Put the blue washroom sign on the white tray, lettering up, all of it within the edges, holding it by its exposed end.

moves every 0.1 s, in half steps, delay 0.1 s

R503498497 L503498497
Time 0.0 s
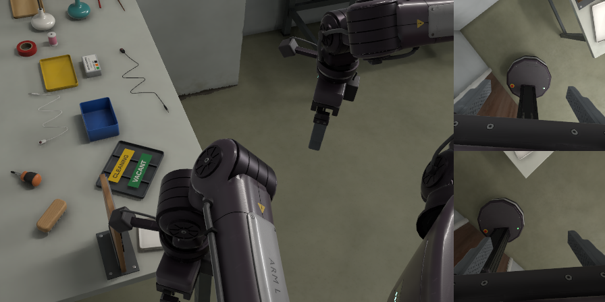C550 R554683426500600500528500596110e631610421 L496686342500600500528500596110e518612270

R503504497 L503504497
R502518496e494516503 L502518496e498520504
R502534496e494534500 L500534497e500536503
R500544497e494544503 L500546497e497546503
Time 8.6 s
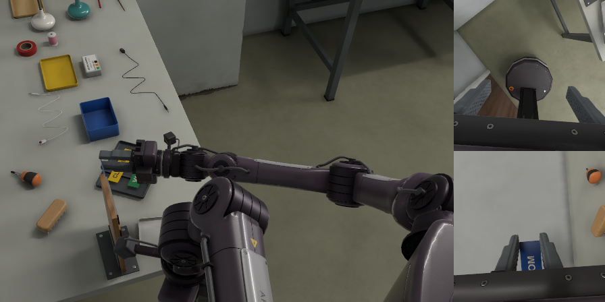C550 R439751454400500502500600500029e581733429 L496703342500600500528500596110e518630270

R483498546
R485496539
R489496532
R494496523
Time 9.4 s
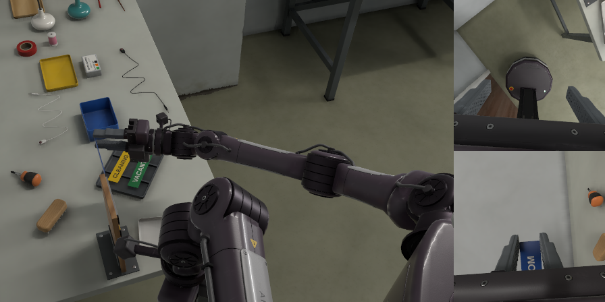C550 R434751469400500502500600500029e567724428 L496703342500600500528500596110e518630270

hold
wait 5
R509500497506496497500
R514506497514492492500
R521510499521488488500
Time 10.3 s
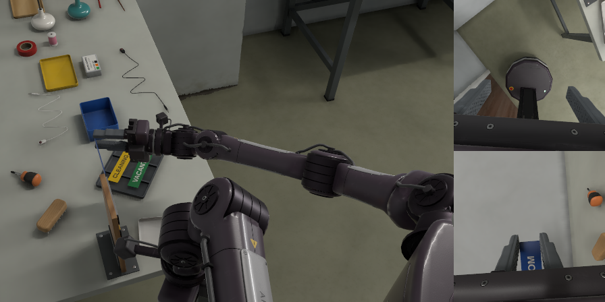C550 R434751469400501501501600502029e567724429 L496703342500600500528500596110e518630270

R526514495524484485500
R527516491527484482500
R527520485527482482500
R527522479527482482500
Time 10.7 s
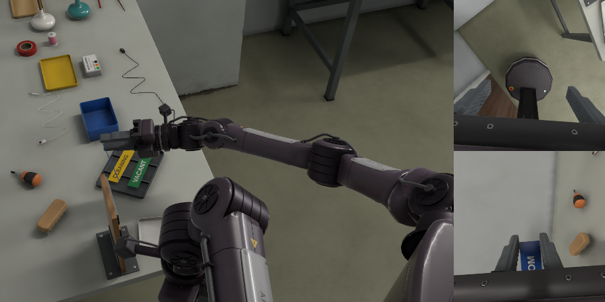C550 R439755469401513492511597521029e570720434 L496703342500600500528500596110e518630270

R527520477527482482500
R527522474527482482500
R529524472526482484500
R529526469526480484500e504474516
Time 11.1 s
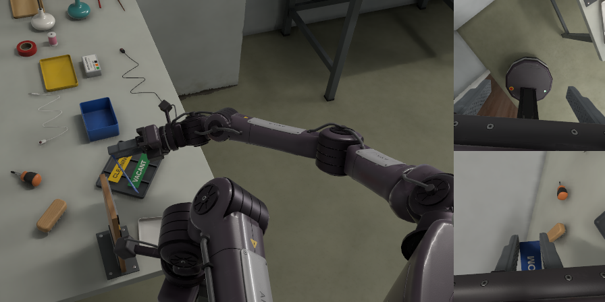C550 R444760465406529483519589542029e574716438 L496703342500600500528500596110e518630270

R528526468526480484500
R528526468526482484500
R528526465527480482500
R528526465527480482500
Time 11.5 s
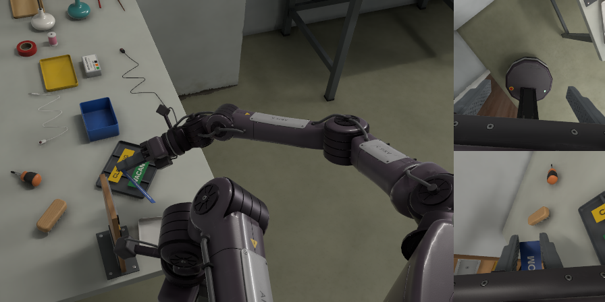C550 R450767459413544477522575562029e577712442 L496703342500600500528500596110e518630270

R526528464526480484500
R528530465526480484500
R526528467526480484500
R525528465526480484500
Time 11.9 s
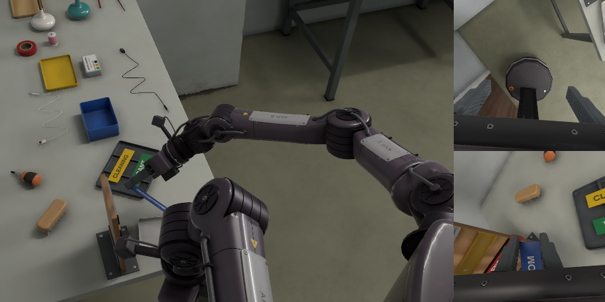C550 R456774451424560475520558579029e578708444 L496703342500600500528500596110e518630270

R526530464526480484500
R526530467526480484500
R525530468527480485500
R523528469527480485500
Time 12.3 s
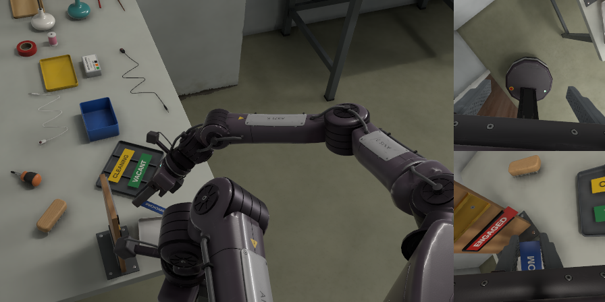C550 R460780445435572477514541590029e576706444 L496703342500600500528500596110e518630270

R523530472526480484500
R523530475524480485500
R522530476526480486500
R519526482526482486500
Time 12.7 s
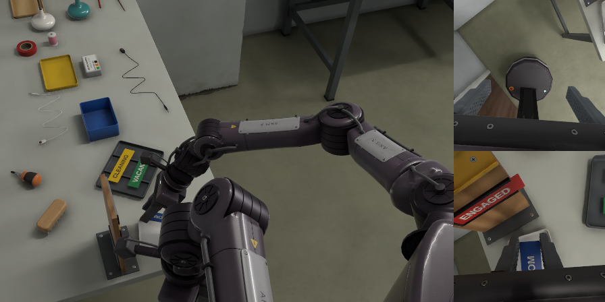C550 R466788439449584484501519598029e573704443 L496703342500600500528500596110e518630270

R516522488521484488500
R513518490516486490500
R510512493513490493500
hold
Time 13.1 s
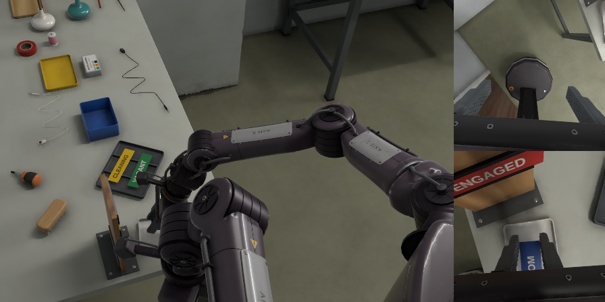C550 R469794436458590493490503599029e569704441 L496703342500600500528500596110e518630270

hold
hold
R503512500
R501526501
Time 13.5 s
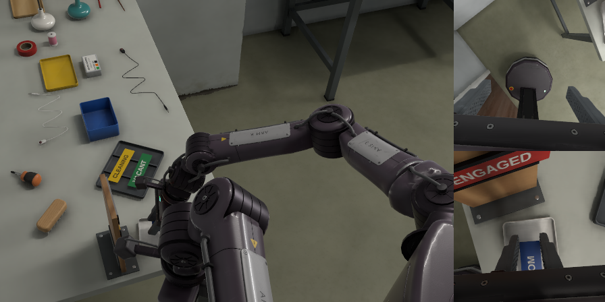C550 R469794436459591494488501599029e568704441 L496703342500600500528500596110e518630270

R501530501e482510487
R500524500501500499500
R501516499
R503508497500500500500
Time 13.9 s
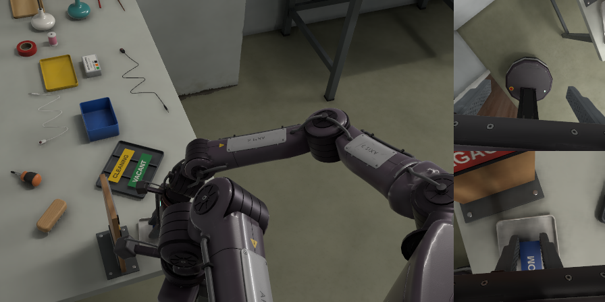C550 R469801437460591494488501599029e566706439 L496703342500600500528500596110e518630270

R503502497
hold
hold
hold
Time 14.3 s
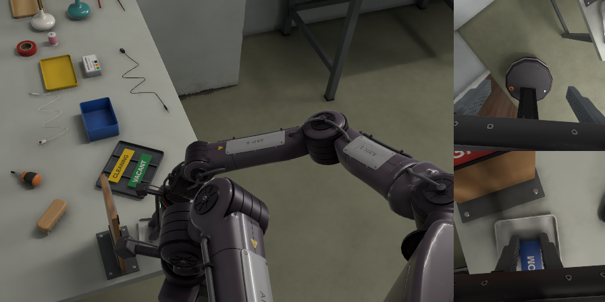C550 R469802437460592494488501599029e566707438 L496703342500600500528500596110e518630270

hold
hold
R501498499
hold
R501498499
hold
hold
R501498499500500500510
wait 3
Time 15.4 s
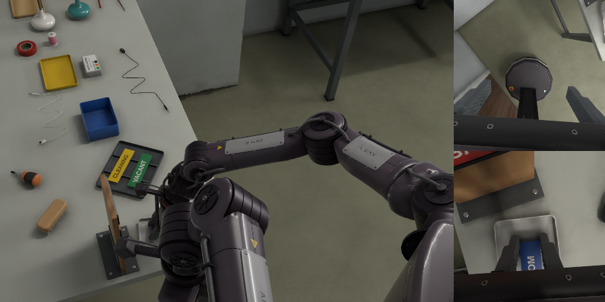C550 R469802437460592494488501599029e565707438 L496703342500600500528500596110e518630270

hold
hold
R503494497
R506480497
R509462497500500500521
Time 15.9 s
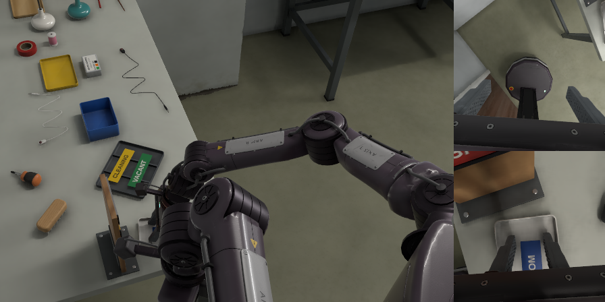C550 R469802437460592494488501599039e565707438 L496703342500600500528500596110e518630270

R513440499
R517422500500500500531
R520416500
R518418499
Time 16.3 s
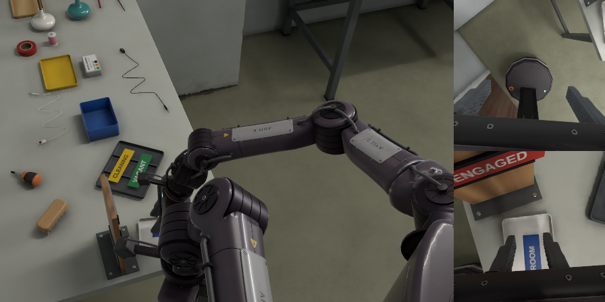C550 R472790437460592494488501599039e570702443 L496703342500600500528500596110e518630270

R514436500
R508456500e503478506
R506476497
hold
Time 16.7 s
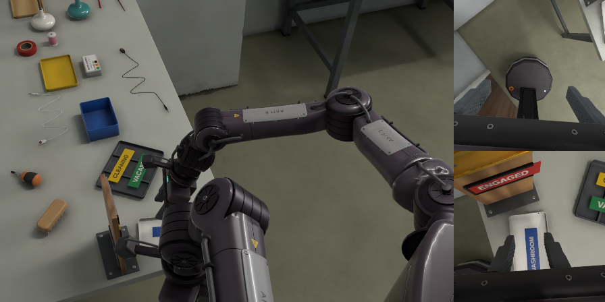C550 R474776438460592494488501599049e575696446 L496703342500600500528500596110e518630270

hold
hold
hold
hold
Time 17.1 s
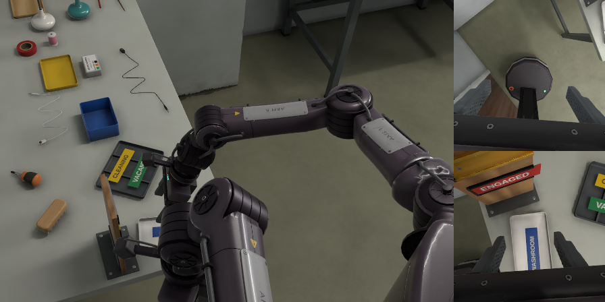C550 R475775437460592494488501599070e575695446 L496703342500600500528500596110e518630270

hold
hold
hold
hold
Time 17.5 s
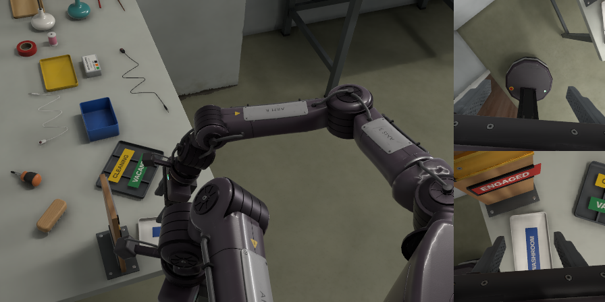C550 R475775437460592494488501599070e575695446 L496703342500600500528500596110e518630270

hold
hold
hold
hold
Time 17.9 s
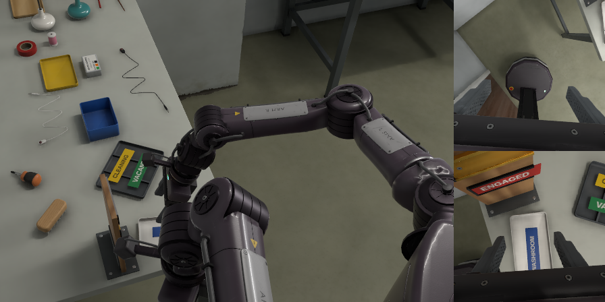C550 R475775437460592494488501599070e575695446 L496703342500600500528500596110e518630270

done
